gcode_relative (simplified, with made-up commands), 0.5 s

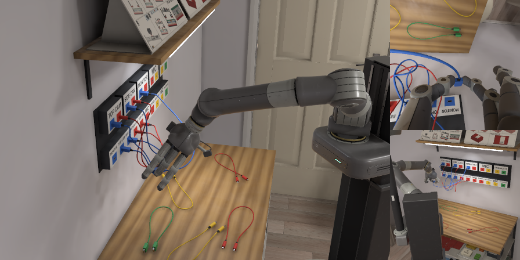R 768 -48 1088, 54 -20 -81, 50 86 12, 12, tips 0 -11 175, 30 95 177, 0 25 179, -30 95 176. Base. Camera 1164 1232 1852, -34 -84 -42, -93 37 1

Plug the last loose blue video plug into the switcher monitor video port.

G91 G1 X49.0 Y-33.7 Z2.6 A0.0 B-1.1 C-1.7 S0.0
